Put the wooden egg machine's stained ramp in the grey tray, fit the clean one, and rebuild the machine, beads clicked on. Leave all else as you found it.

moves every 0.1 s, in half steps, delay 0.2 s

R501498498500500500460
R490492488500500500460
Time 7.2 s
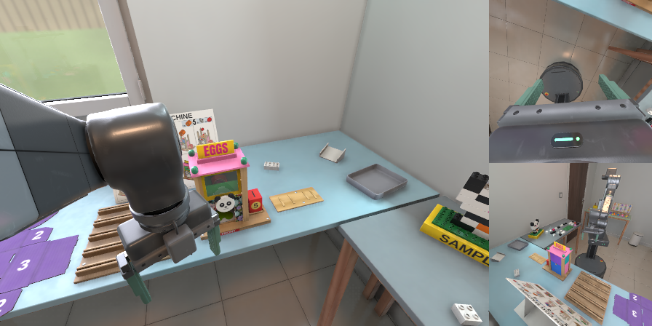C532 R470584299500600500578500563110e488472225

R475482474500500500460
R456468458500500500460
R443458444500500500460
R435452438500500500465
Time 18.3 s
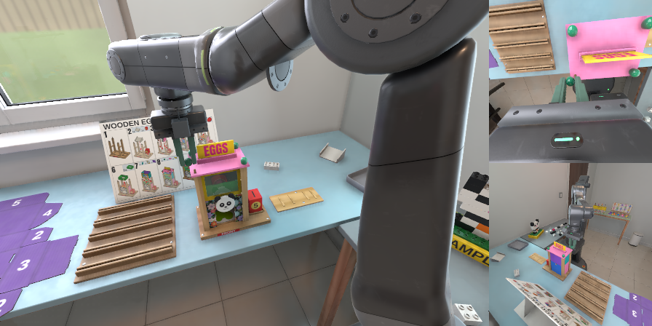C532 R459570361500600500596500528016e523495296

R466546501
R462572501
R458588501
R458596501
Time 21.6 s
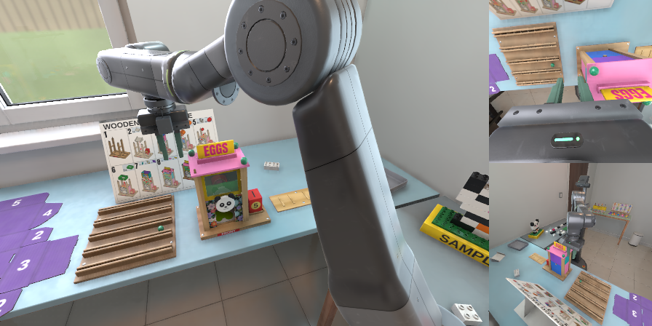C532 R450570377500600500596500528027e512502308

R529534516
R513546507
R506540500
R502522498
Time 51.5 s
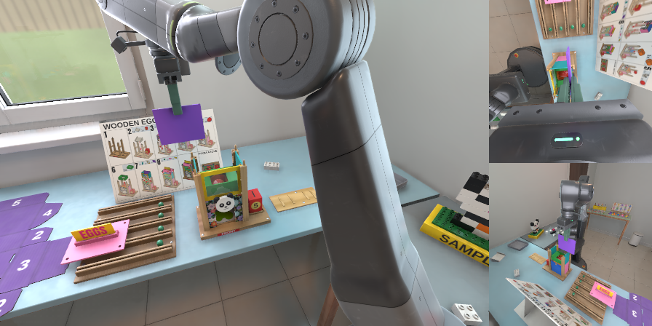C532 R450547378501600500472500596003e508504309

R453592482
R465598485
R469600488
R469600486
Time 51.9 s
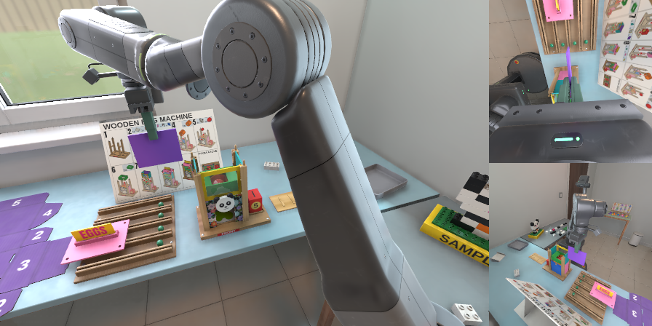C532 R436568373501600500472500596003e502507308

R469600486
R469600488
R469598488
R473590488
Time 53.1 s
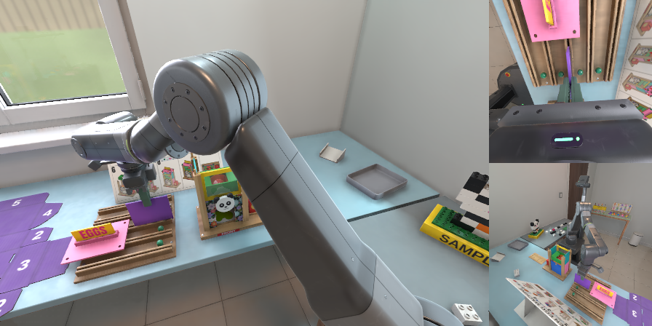C532 R423610368500600500472500596003e488518312

R502520498500500500516
R502516498
hold
hold
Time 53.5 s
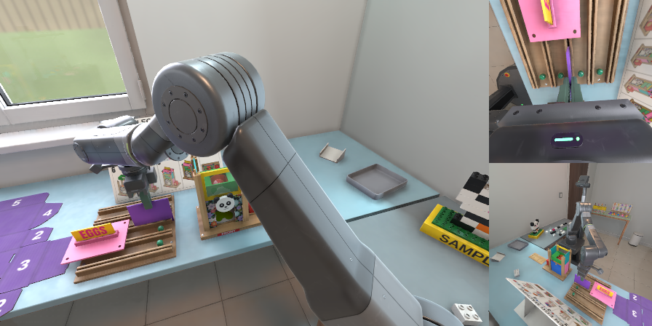C532 R423613368500600500472500596004e488519312

R502498500
hold
hold
hold
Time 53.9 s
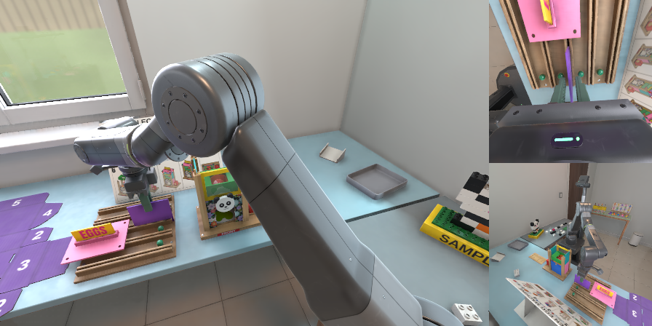C532 R423613369500600500472500596019e488519312

hold
R504472498
R510442499
R530420498
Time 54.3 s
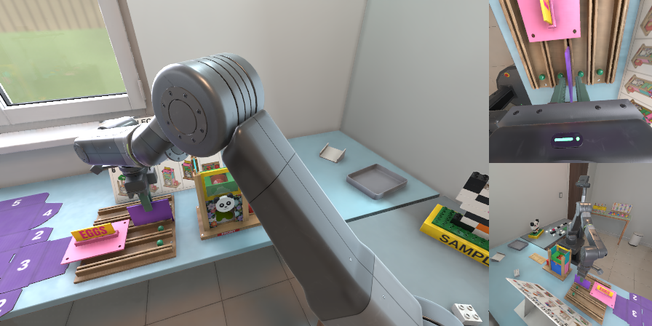C532 R423611368501600500472500596019e488518312

R552412496
R569412495
R579418496
R581420496
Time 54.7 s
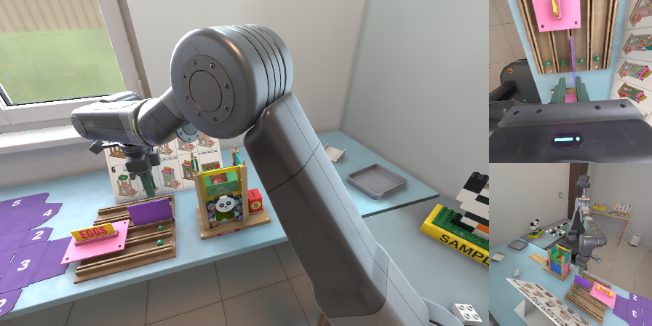C532 R433593368500600500472500596019e499509308

R583420495
R587426495
R593434495
R601450496
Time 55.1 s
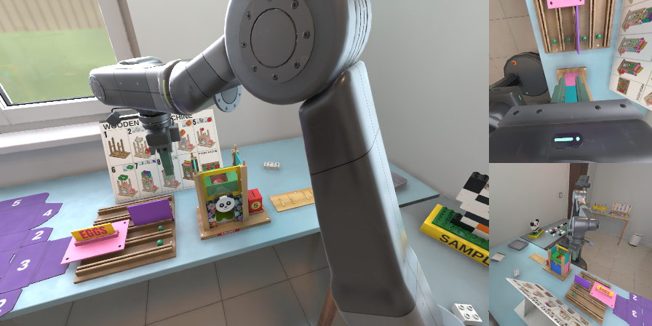C532 R450577367500600500472500596019e514500302

R605466494
R599490494
R585514495
R554546498
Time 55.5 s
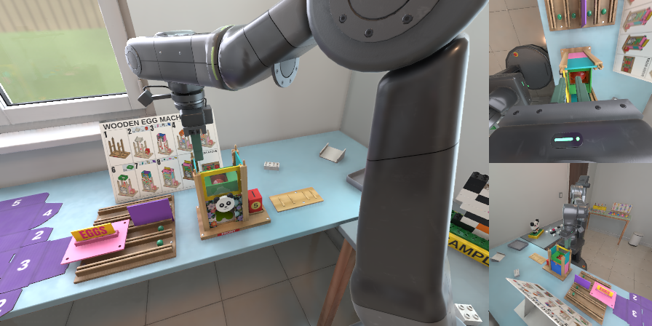C532 R472570366500600500472500596019e528493295

R526564498
R508560499
R502540498
R502520500
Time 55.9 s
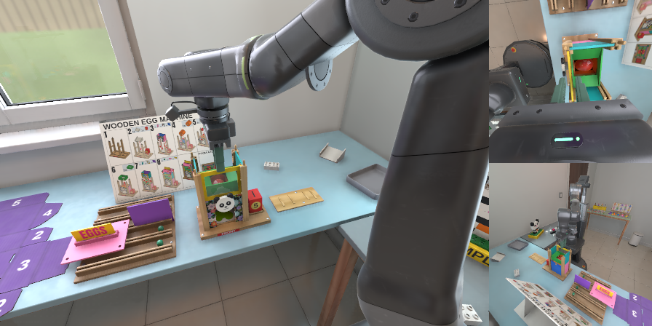C532 R479582366500600500472500596019e531493295

hold
hold
R500498498500500500481
hold
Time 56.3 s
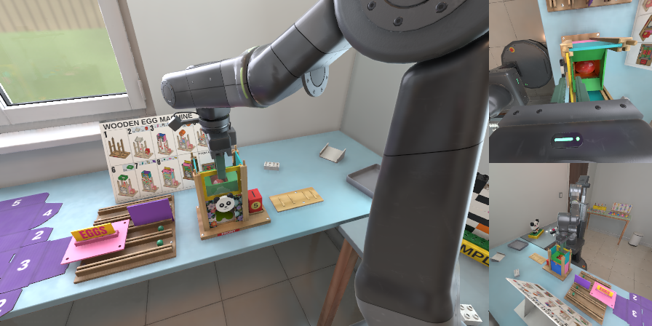C532 R479584366500600500472500596019e530493296

hold
hold
hold
hold
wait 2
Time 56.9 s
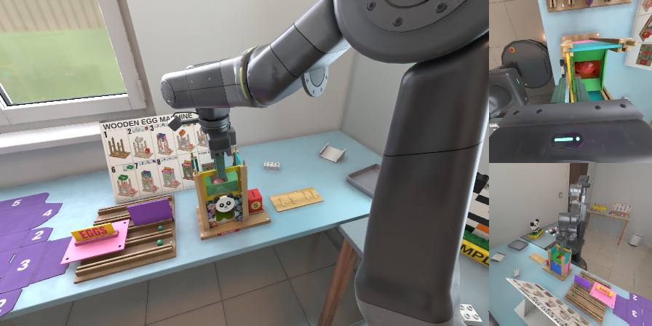C532 R479584366500600500472500596010e530493296

hold
hold
R502480498
R502460498
R502432498
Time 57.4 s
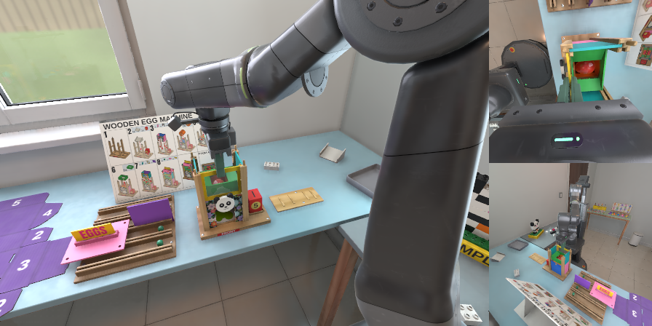C532 R479584366501600500472500596003e530493295

R502412500
R502398500
R500396498
R496400496
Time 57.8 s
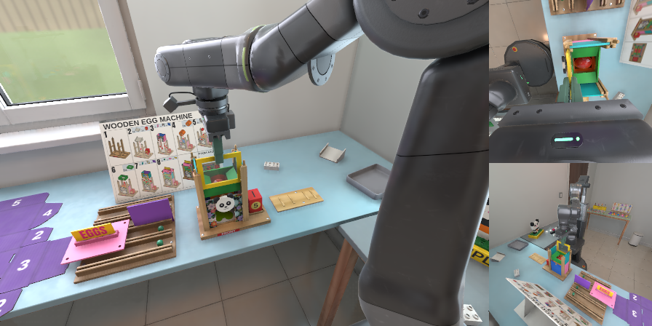C532 R479565366500600500472500596003e533492293

R489410491
R463438481
R438470469
R421504460500500500500
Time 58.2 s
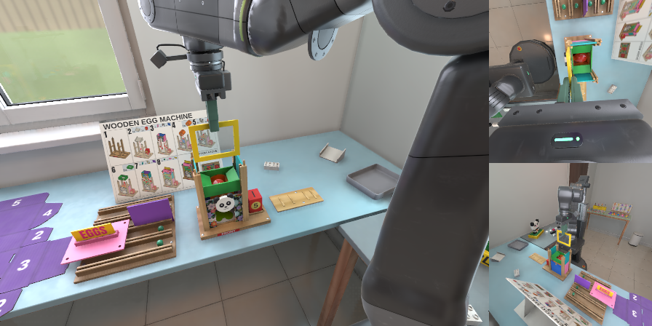C532 R477547365500600500472500596003e533492292

R417528457
R423552460
R435572465
R446584472
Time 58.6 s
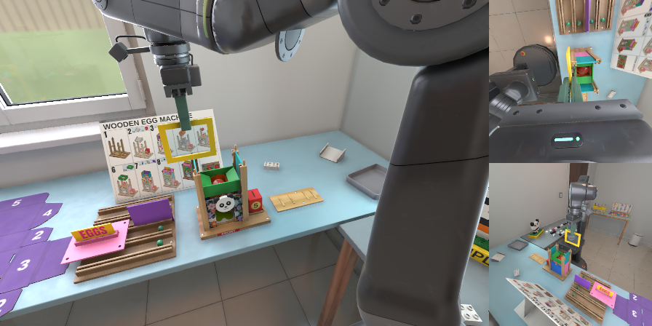C532 R460550357501600500472500596003e525494292

R454588476
R458590477
R458592477
R458592477
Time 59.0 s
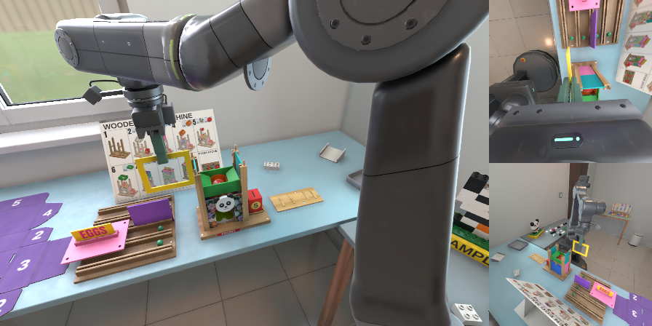C532 R448568351501600500472500596003e518496293

R458590477
R458590477
R458590479
R465584481
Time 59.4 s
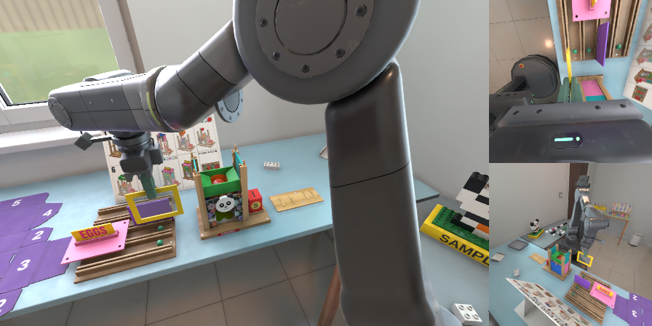C532 R438588346501600500472500596003e508500295

R475572486
R485554491
R494538496
R500520498
